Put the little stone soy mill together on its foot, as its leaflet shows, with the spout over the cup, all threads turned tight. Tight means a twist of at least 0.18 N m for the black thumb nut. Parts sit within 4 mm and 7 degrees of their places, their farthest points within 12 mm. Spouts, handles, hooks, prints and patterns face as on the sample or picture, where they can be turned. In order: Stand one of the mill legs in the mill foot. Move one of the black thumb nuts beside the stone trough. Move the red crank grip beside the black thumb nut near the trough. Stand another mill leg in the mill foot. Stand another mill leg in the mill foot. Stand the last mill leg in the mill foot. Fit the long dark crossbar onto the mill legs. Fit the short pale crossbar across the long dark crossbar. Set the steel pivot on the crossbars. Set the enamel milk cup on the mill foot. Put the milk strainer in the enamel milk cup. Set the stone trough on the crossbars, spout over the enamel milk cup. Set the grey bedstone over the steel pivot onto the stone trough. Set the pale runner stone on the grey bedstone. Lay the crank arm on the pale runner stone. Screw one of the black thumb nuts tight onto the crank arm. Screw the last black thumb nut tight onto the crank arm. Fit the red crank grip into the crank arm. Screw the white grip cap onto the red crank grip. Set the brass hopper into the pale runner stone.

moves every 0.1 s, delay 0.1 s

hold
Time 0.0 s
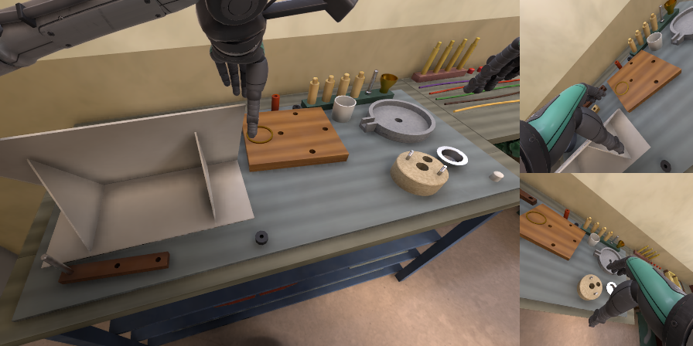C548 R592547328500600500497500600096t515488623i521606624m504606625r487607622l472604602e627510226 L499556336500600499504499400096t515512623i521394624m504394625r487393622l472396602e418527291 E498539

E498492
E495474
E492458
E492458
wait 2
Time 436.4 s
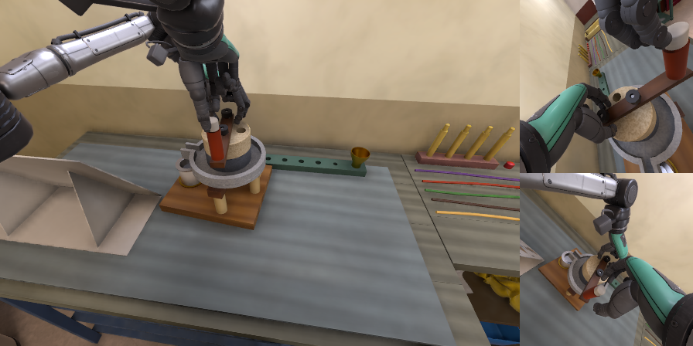C543 R480547340500600499497501600046t515511625i524569625m506573626r490540566l479539560e554484273 L481572376501600501400501501038t515479624i524427625m506426625r490460566l479461559e422529304 E508538

Rt500505500i500495500m500495500
Rt500506500i500495500m500494500
Rt500506500i500495500m500494500
Rt500506500i500495500m500494500
Rt500506500i500494500m500494500
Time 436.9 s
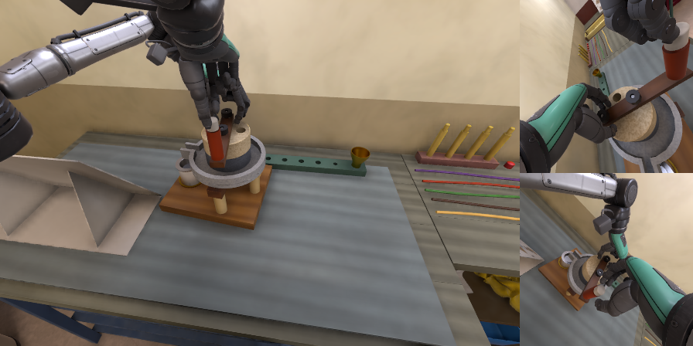C543 R480547340500600499497501600030t515519625i524562626m506565626r490540566l479539560e554484273 L481572376501600501400501501038t515479624i524427625m506426625r490460566l479461559e422529304 E508538

Rt500506500m500494500
Rt500507500m500494500
Rt500507500
Rt500507500
Rt500506500
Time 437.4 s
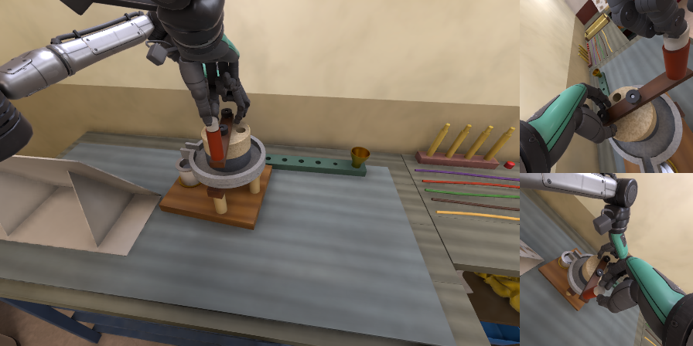C543 R480547340500600499497501600015t515527625i524556626m506557626r490540567l479539560e554484273 L481572376501600501400501501038t515479624i524427625m506426625r490460566l479461559e422529304 E508538

Rt500506500
Rt500504499i500499499m500499499
Rt501511496i499495498m500495497r500500498l500500498
Rt500503500i500501500m500501500r500500499l501500500
Ri500502501m500502501
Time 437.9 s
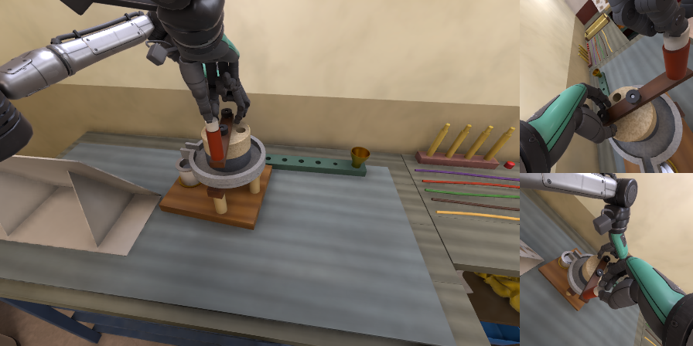C543 R480547340500600499497501600002t516537624i524554625m506554625r490540566l479539559e554484273 L481572376501600501400501501038t515479624i524427625m506426625r490460566l479461559e422529304 E508538

Rr500500501l500500501
hold
R500500500501500500500
R501500499503500500500 L500501500
R501500499504500500500 L500502500
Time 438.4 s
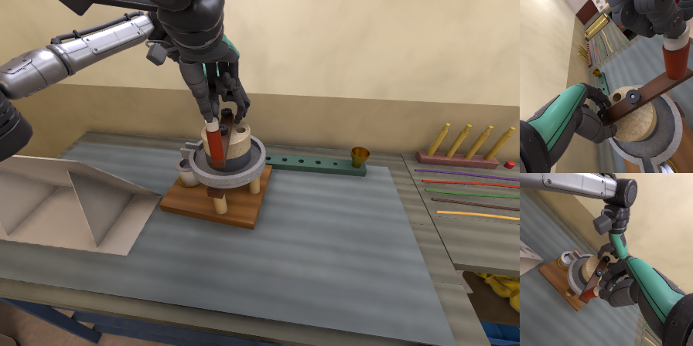C543 R480547340500600500497500600003t515538625i524556626m506556625r490540566l478539559e554484273 L481572376501600501400501501038t515479624i524427625m506426625r490460566l479461559e422529304 E508538

R501500499503500500500 L501502499
L501502499
R500501500 L500503500
R500501500 L499503500
R500502500 L500504500
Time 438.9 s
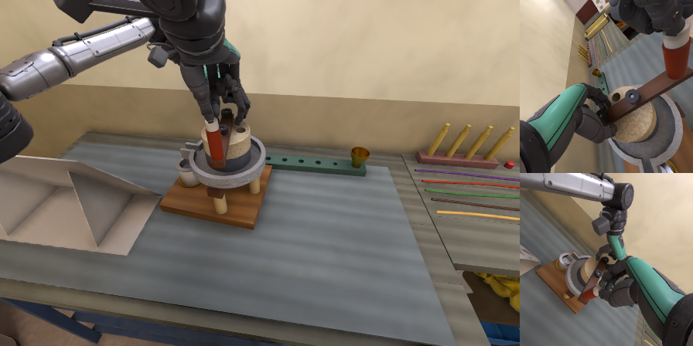C543 R481547340500600504497496600003t515538625i524556626m506556625r490540566l478539559e555483272 L481573376501600501400501501038t515479624i524427625m506426625r490460566l479461559e422530304 E508538

R500502500 L500506500t500501501
R500503500
R500504500e504505505 L499507501500500500500t500501501i500499500
R500506500e506507507
R500507501e506507506
R500508500
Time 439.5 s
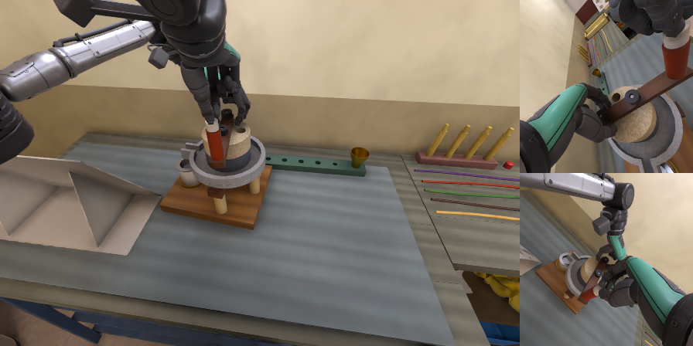C543 R481548340499600505497495600003t515538625i524556626m506556625r490540566l478539559e556484274 L481573376500600501400500501038t515479624i524427625m506426625r490460566l479461559e422530304 E508538

R499510500499500500500m500500501
R499511500 Lt500502500
R500512500t499500500
R500513500
R500514501t499500499m500501502
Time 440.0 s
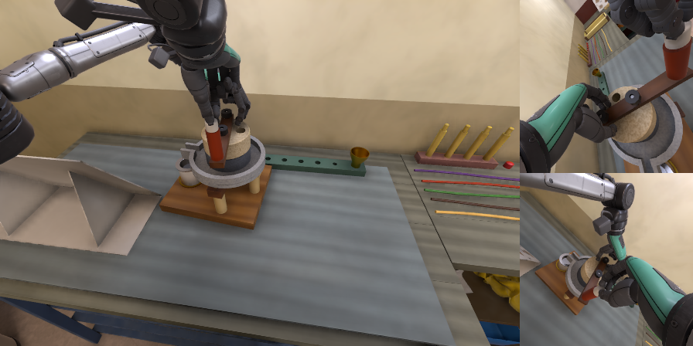C543 R481548341499600505497494600003t515538625i524556626m506555624r490540566l478539559e556485275 L481573376500600501400500501038t515479624i523427625m506426625r490460566l479461559e422530305 E508538

Rm500501503
Li500500501
R499513500m501502503
Rt500505499i500497499m500501501r500500499 Lt501502501
Rt501513496i499493498m500497499r500500497l501501498 Li501500500
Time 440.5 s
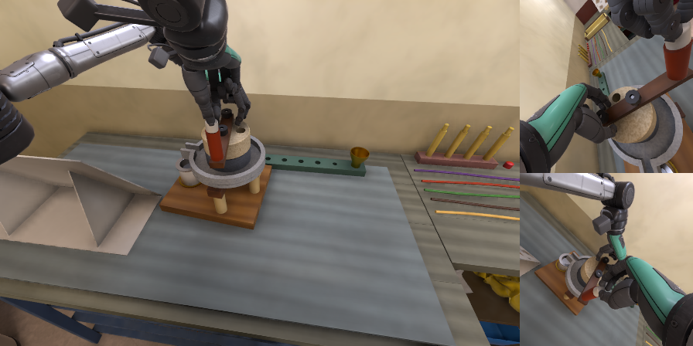C543 R481549341499600506497494600004t515536624i524556626m506554624r490540566l478539559e556485275 L481573376501600501400501501038t515480624i523427626m506426625r490460566l479461559e422530305 E508538

R499510500t502520493i498490496m499494497
R499508500t502520492i498491496m500493497r500500497l501500497 Li501499500
R499505501t502519492r500500497l500500498 Li500499500
R500502502t502515494i498491496m500498500r500500497l500500498
R500498502t502511496i498491497m500500501r500500497l500500498
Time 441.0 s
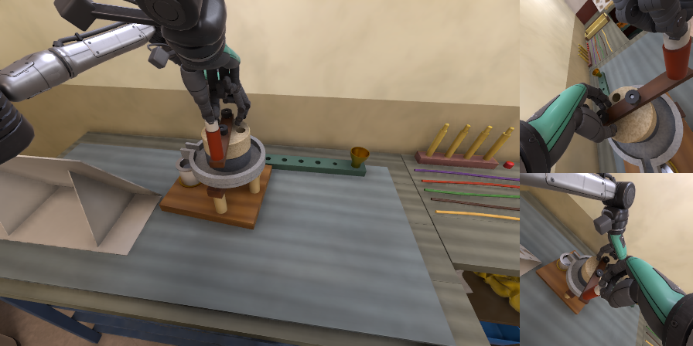C543 R480549340499600505497495600000t514541623i524556626m506550621r490540562l479540557e556485275 L481573376501600501400501501038t515479624i524427626m506426625r490460566l479461559e422530305 E508538

R500496502t502509497i498492497m500501501r500500497l501501498
Rt501505498i498494498m500502501l500501498
Rt500501500i499499500m500502502r500501498l500501498
R500500501t500494502i500503501m500504503r500500505l500499504
Rr500500505l500500504
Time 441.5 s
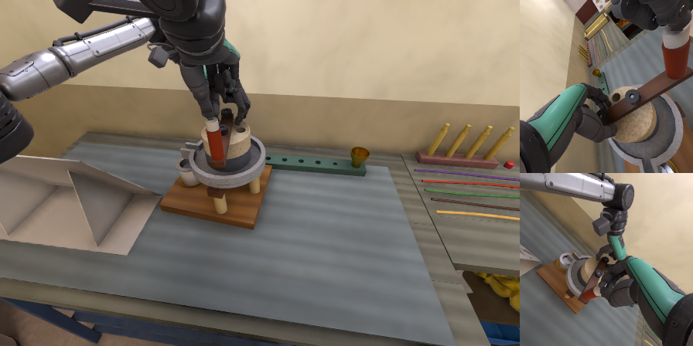C543 R481547340499600504497496600000t515543622i523553625m506552623r490540559l479541553e557485275 L481573376500600501400500501038t515479625i524427626m506426625r490460566l479461559e422530304 E508538

Rl500500504
Rr500500502l500500502 Lt500503500
Rr500500502 Li499499499
hold
R500501502r500500502l500499501 Li499499500
hold
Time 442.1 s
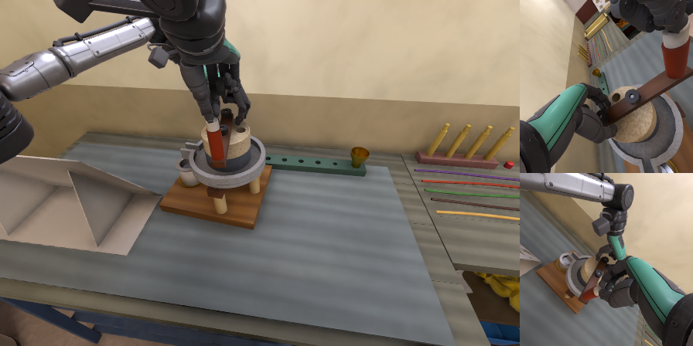C543 R481547340499600504497496600003t515538624i523555625m506556626r491540565l479540558e557485275 L481573376500600501400500501039t515480624i523426625m506426625r490460566l479461559e422530304 E508538

Lt499502501i501501501
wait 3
R500500502498500500500t500494500i500506500m500506500
R500500503497500500500t500488500i500512500m500511500
R500500503497500500500t500488500i500512500m500512500
R500501502
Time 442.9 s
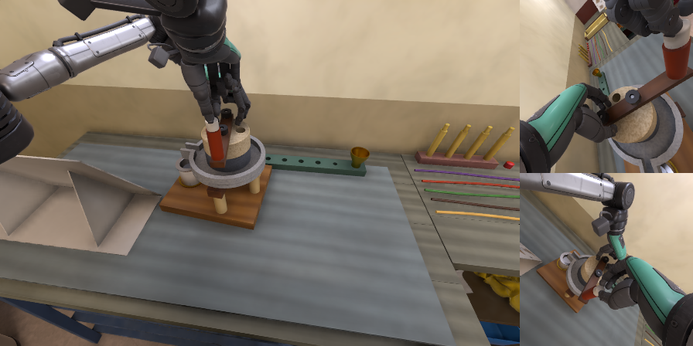C543 R481547340499600502497498600008t515536624i523558625m506559625r491540566l478539559e557486275 L481573376501600501400501501039t515480625i524427626m506426625r490460566l479461559e422530304 E508538

R500502501
R500503501
R499504501 Li500500499
R499504501 Lt498502500
R500504501
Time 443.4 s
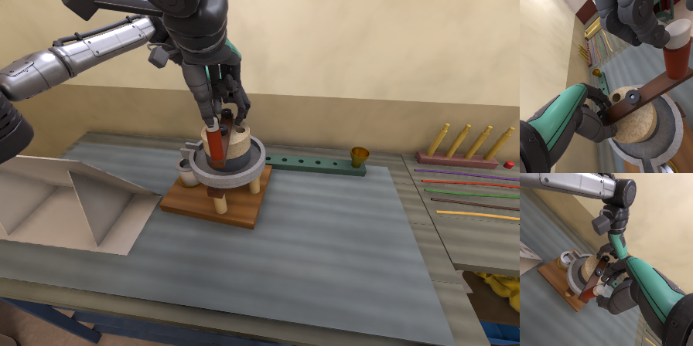C543 R481548341499600501497499600028t515525624i523568625m506569626r491540566l478539559e557487276 L481573376501600501400501501039t515480625i524427626m506426625r490460566l479461559e422530304 E508538

R500505501
R500507501 Li500500501
R500507501t500502500i500498500m500497500 Lt499502500
R500506502t500505500i500496500m500494500
R500505502i500496500
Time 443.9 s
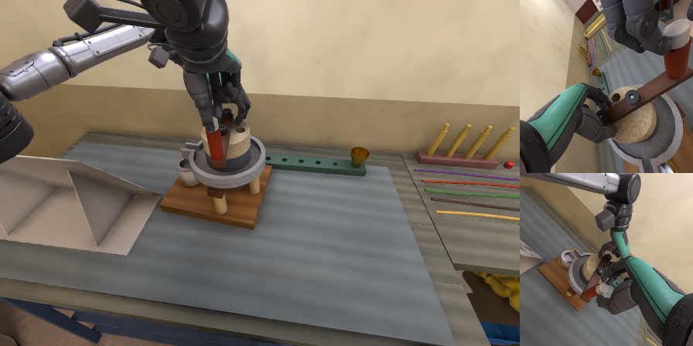C543 R481551340499600501497499600028t515525624i523568625m506569626r491540566l478539559e557487276 L481573376500600501400500501039t515480624i524427625m506426625r490460566l479461559e422530304 E508538

R500504501t500504500i500495500m500494500 Lt499501500
Rt500504500i500495500m500494500
Ri500495500m500494500
Rt500499500i500501500m500494500 Li499499500
Rt500503499i500498499m500498499r499500499
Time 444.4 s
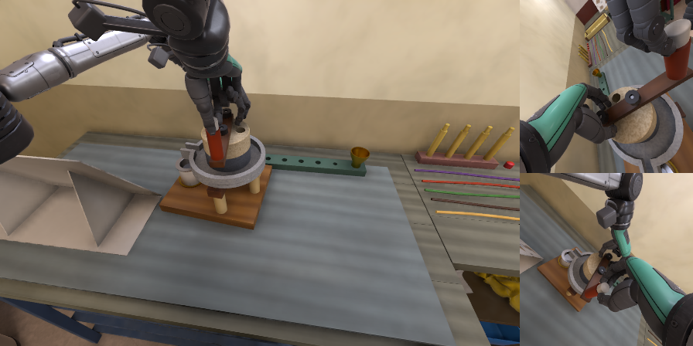C543 R481552341499600501497499600016t515530625i524563626m506560626r491540566l478539559e557488277 L481573376501600501400501501039t515480624i524427625m506426625r490460566l479461559e422530304 E508538

Rt500505499i500497499m500499498r500500497l501501498 Lt500500501
R499500501 Li500499500
R499498501t500504499r500500497l501500497
R500497501i499497499m500498499r500501498l500500498
R500497501r500501498l500500498
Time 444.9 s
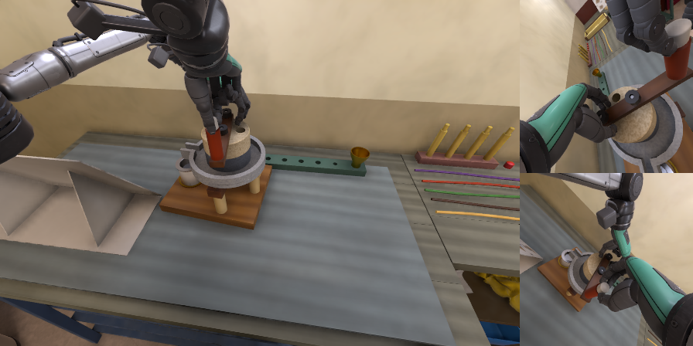C543 R481552341499600501497499600015t515531624i524562626m506560625r490540564l479540557e556488277 L481573376501600501400501501038t515480624i523427625m506426625r490460566l479461559e422530304 E508538

Rt501503499
Li500501500
hold
hold
hold
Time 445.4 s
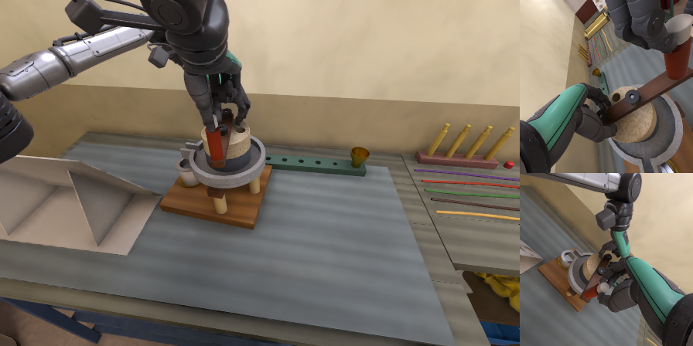C543 R481551341499600501497499600016t515531624i524562625m506559625r491541561l479540555e557488277 L481573376500600501400500501038t515479625i524427625m506426625r490460566l479461559e422530304 E508538

R500502501t501512497i499493498m500495498e497498498 L499508500
R500504501t501514496m500494497 L499509500t500502500
Rt500504499i500498499m500498499 L499509501
R499500502t500498500i500501500m500501500 L499510501
Rt500497500i500502500m500502500
R499499501t500497500i500502500m500503500
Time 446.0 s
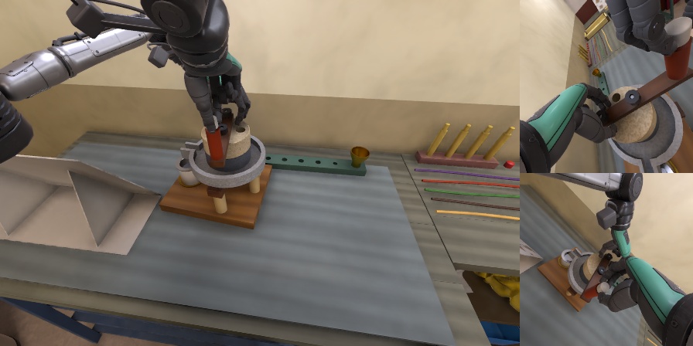C543 R481552341499600501497499600015t515531624i524563625m506559625r491541561l479540555e556487276 L481573376501600501400501501038t515480624i524427625m506426625r490460566l479461559e422530304 E508538

R499496501t500497500i500503500m500503500
R499493501t500503500i500497500m500497500r499500505l500499504
R499491501502500500500t500505500i500495500 Li501500500
R500491501504500500500m500495500
R500492502t500504500i500495500m500501500r500500501
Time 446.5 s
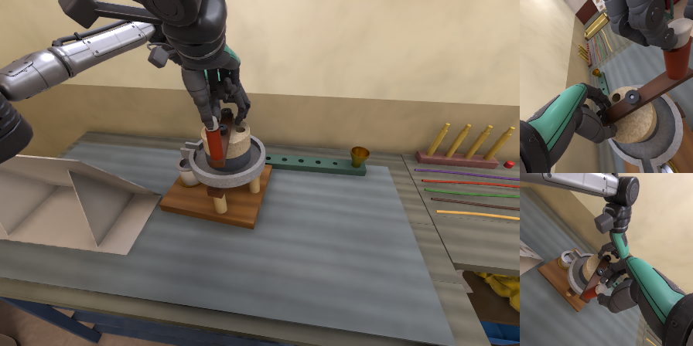C543 R480549340499600501497499600018t515529624i524564625m506561625r490540564l479539557e556486276 L481573376501600501400501501038t515480624i524427625m506426625r490460566l479461559e422530304 E508538

R500495502t500503500i500495500 Li500499500
R499497502t500503500i500495500
Rt500503500i500494500
R500501501t500503500i500494500
R500502501t500503501 Lt500501501
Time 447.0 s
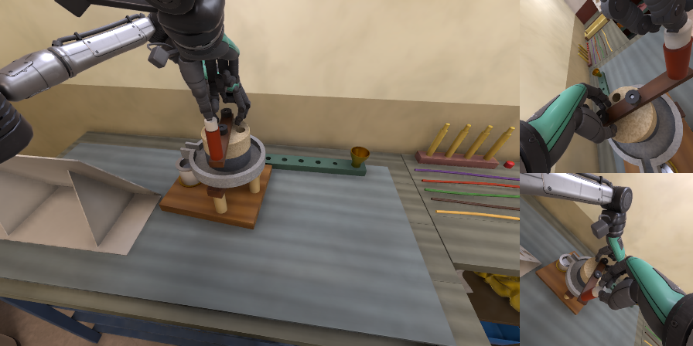C543 R480546340499600504497496600008t515536624i524555626m506561625r490540566l479539559e556485275 L481573376500600501400500501038t515480624i524427625m506426625r490460566l479461559e422530304 E508538

R500502502t500504501
R500503502t500504500
R500503502t500502499i499499499m500498499
Rt502518492i497491496m499490496r500500498l500500499 Li499500501
Rt504532483i495484492m499483492r500500497l501500498
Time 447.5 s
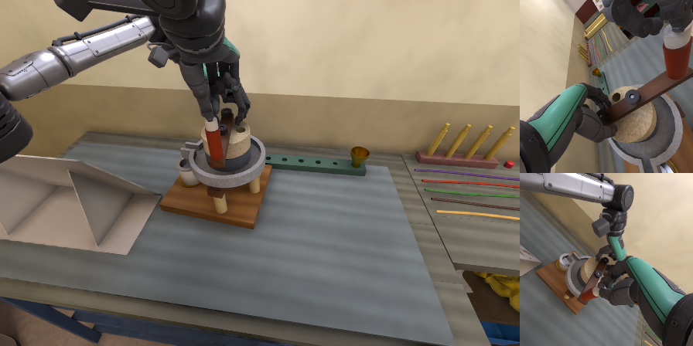C543 R480547340499600504497496600001t515540625i524551626m506561625r490540566l479539559e556485275 L481573376500600501400500501038t515479624i524426625m506426625r490460566l479461559e422530304 E508538

Rt505536480i495482491m499483492r500500497l501501497
Rt505524488i496486494m500492496r500500497 Lt500502500
Rt503514493i498490496m499496498r500500497l501501497 Li500499500
Rt502506497i499494498m498500500r500500497 Lt501502500
Rt501497500i501498499m499504502r500500497l500500498
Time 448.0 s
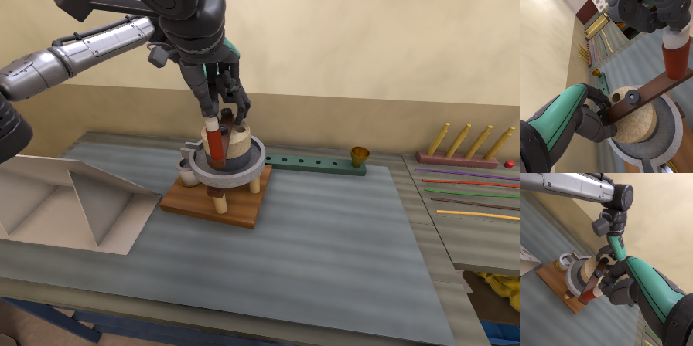C543 R480547340499600504497496600000t514548622i523550625m507554623r490540562l479540556e556485275 L481573376501600501400501501038t515480624i523427626m506426625r490460566l479461559e422530304 E508538

Rt501495500i499500500m500505502r500501497l500500498
Rt501497500l500501498
Rl500501499
R500503501m500500501r500501501l500500501
R500504501499500500500t501494502i501502501r500499508l500498507 Li501498500
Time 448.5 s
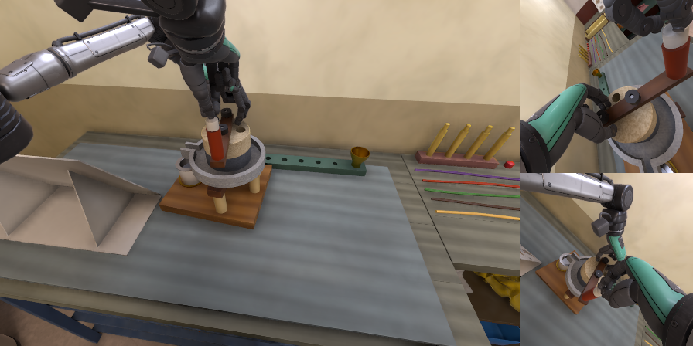C543 R480547340499600504497496600000t514543622i524550625m506559625r490541558l479541553e556485275 L481573376501600501400501501038t515480624i523427626m506426625r490460566l479461559e422530304 E508538

R500504502t501497502m500496501
R499504502i500501500m500495500
R499506501m501495500
R499508501t500502501m501500499
R499509501t500503500 L499510502t500502501
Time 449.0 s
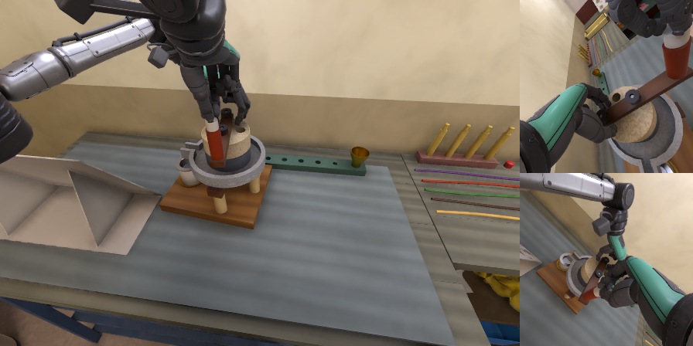C543 R480548341499600504497496600000t515539624i525551626m506557627r490540566l478539559e556486275 L481573376501600501400501501038t515480624i524427625m506426625r490460566l479461559e422530304 E508538

R499511501t500501500i499499500m500496498
R499512502t501506497i498496498m499492497r500500499l500501499
R500514502r500500498 L498510503i500499500
R500515502l501501498
R500516502r500500498
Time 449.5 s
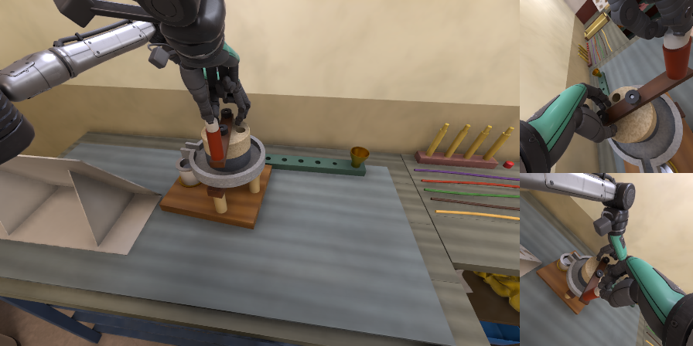C543 R480548341499600505497495600000t514539624i524551625m506558626r490540565l478539559e556486276 L481573376500600502400500501038t515480625i524426625m506426625r490460566l479461559e422530305 E508538

hold
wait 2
R499515502498500499500
R499515503497500499500 Li499500500
R500515503496500499500
R500515503496500499500
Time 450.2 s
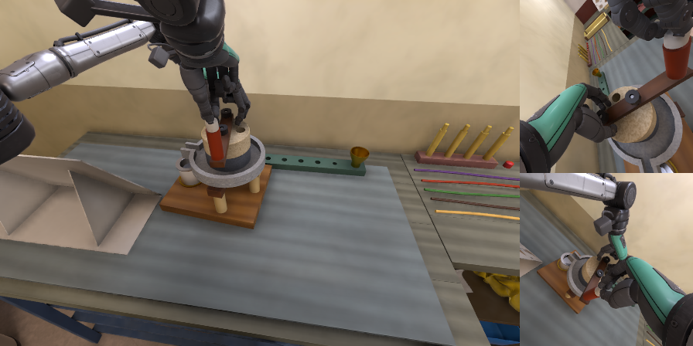C543 R480548341499600503497497600001t513539624i523551625m506558626r490540563l479540557e556486276 L481573376500600502400500501038t515479625i524426625m506426625r490460566l479461559e422530305 E508538

R499515503496500499500
R499515503496500499500 Li500501500
Re500509508
R499515502497499499500
Li501501500
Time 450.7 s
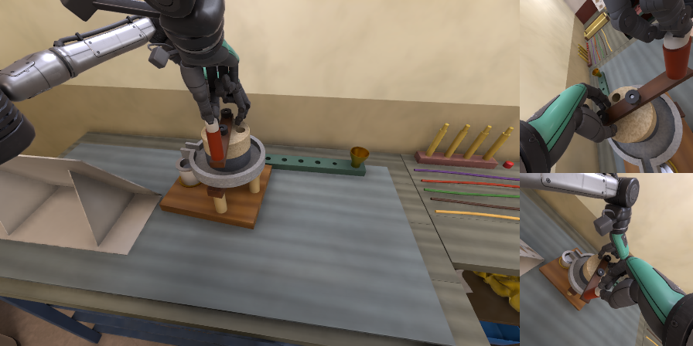C543 R480549341499600499497501600001t513539624i523551625m506558626r490540563l479540557e556489278 L481573376500600502400500501039t515480625i523426625m506426625r490460566l479461559e422530305 E508538

R500514502498500499500
Lt499502500
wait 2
R499514502498500499500
R499514503 Lt499502500
R499514503497500499500
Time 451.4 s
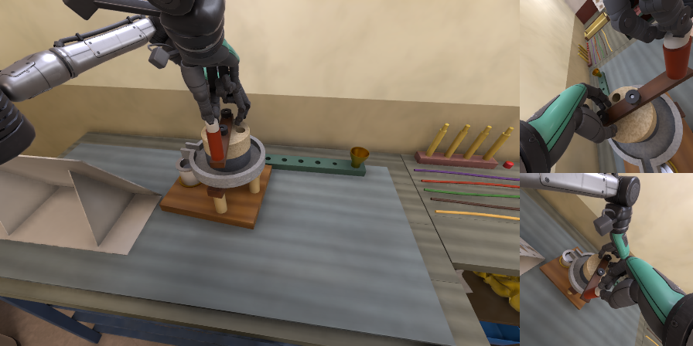C543 R480549341499600497497503600001t513538624i523551625m506558626r490540563l479540557e556490279 L481573376500600502400500501038t515480624i524427625m506426625r490460566l479461559e422530305 E508538

hold
R500515503497499499500
R500514503497499499500 Li499500501
hold
R499514502 Lt499501501i499499501
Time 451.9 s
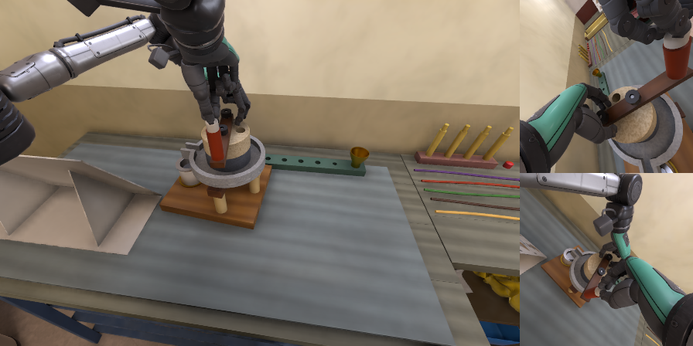C543 R480549342500600494497506600001t513538624i523550625m506557626r490540563l479540557e556491280 L481573376501600502400501501039t515480624i524427625m506426625r490460566l479461559e422530305 E508538

hold
Li500498500
hold
hold
R499514502498500499500e501507505
R499514503e502510507
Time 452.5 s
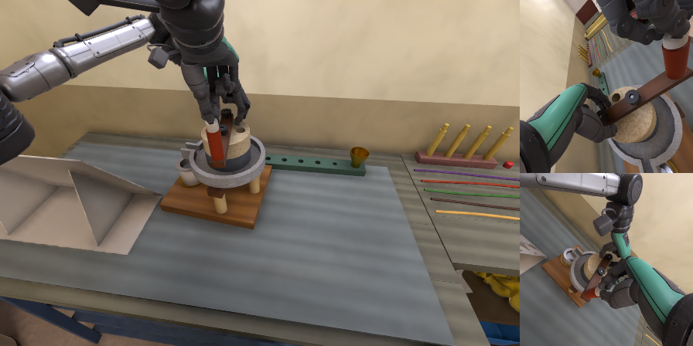C543 R480549342500600494497506600001t513538624i523550625m506557626r490540563l479540557e556491280 L481573376501600501400501501038t515480625i523427626m506426625r490460566l479461559e422530305 E508538

R500514503497500499500e502511508
R500514503e502510507
R500514503497500500500 Li501499500
R499514503 Lt500502500
R500514503498500499500
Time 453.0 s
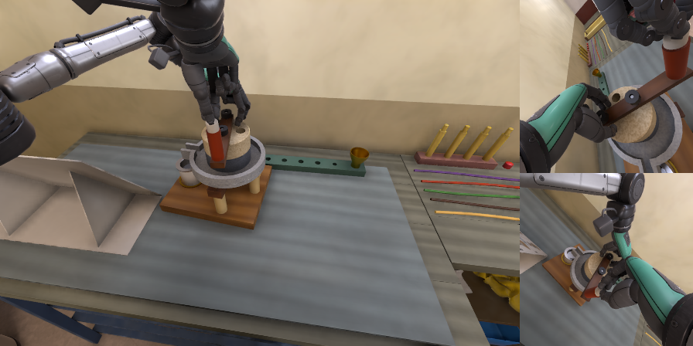C543 R480549342500600492497508600001t513537624i523550625m506557626r490540563l479540557e556494282 L481573376501600501400501501038t515479625i523427626m506426625r490460566l479461559e422530305 E508538

Li500499500
hold
hold
R500514503
R499514503498500499500
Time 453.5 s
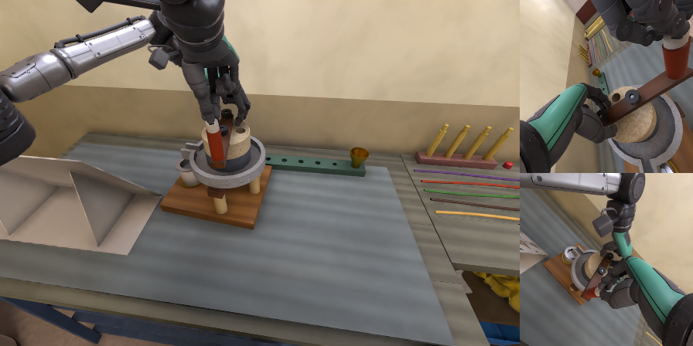C543 R480549342500600490497510599001t513537624i523550625m506557626r490540563l479540557e556495283 L481573376501600502400501501038t515480624i524427625m506426625r490460566l479461559e422530305 E508538

hold
R499513504497500499500e500509505
Re501512507
R499513504498499499500
hold
